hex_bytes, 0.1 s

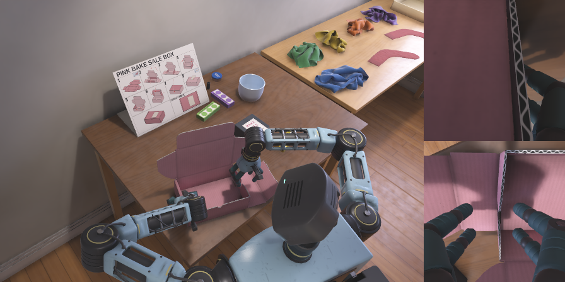R 193 1004 746, -2 100 2, -93 -1 -37, 48, tips 19 -33 131, 19 31 131, -19 32 131, -19 -33 131. L -42 1057 665, -24 77 59, -93 0 -38, 40, tips 18 29 131, 19 -28 131, -19 -28 131, -19 28 131. Base. Camera 1093, 5 73 68, 100 -7 0

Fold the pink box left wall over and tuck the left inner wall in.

7FA6D77A271480E8049548008008008008008008008008008008008008137F88028089238079FD800800800800800800800800800800800800800800800
